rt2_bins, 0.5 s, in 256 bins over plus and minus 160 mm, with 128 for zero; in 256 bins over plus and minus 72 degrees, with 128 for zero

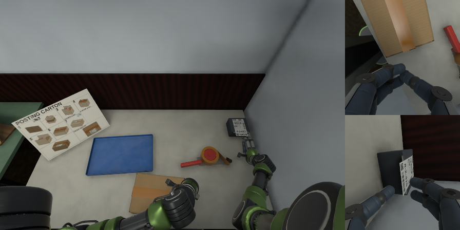R 553 -448 92, 95 0 -31, 31 0 95, 24, tips 0 -21 146, 12 20 147, -12 20 147. L 214 -55 273, 0 0 -100, 87 -50 0, 0, tips 0 4 144, 12 -4 146, -12 -4 146. Base. Head 0 55. Camera 104 0 1018, 57 0 -82, 0 -100 0

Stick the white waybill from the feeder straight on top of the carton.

0 147 128 122 128 128 128 205 128 128 128 128 128 128 128 128 128 128 128 128 128 128 128 255 128 128 128 128 128 128 128 128 128 128 128 128 128 128
